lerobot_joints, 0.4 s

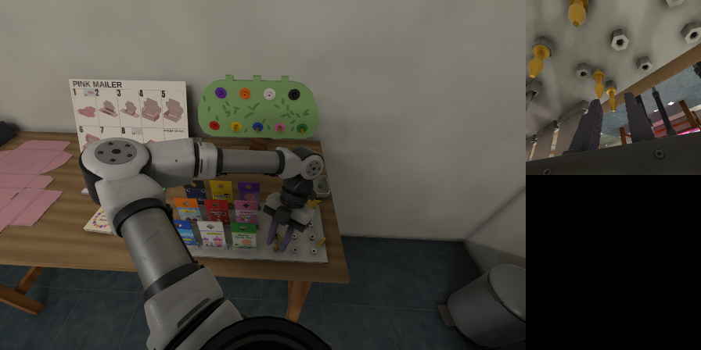R joints -47 102 102 120 66 98 142, 556 -25 805, -42 26 -87, -53 -85 0, 28. Torso joints 546. Base. Camera 252 2 1342, 72 2 -69, 3 -100 0
{"j1.pos": -46.8, "j2.pos": 102.0, "j3.pos": 101.6, "j4.pos": 120.2, "j5.pos": 66.4, "j6.pos": 97.6, "j7.pos": 142.2, "grip.pos": 25, "t1.pos": 546.0, "forward.pos": 0.0, "left.pos": 0.0, "turn_left.pos": 0.0}

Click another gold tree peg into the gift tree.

{"j1.pos": -46.6, "j2.pos": 101.4, "j3.pos": 102.3, "j4.pos": 120.1, "j5.pos": 67.2, "j6.pos": 97.1, "j7.pos": 142.1, "grip.pos": 0, "t1.pos": 546.0, "forward.pos": 0.0, "left.pos": 0.0, "turn_left.pos": 0.0}
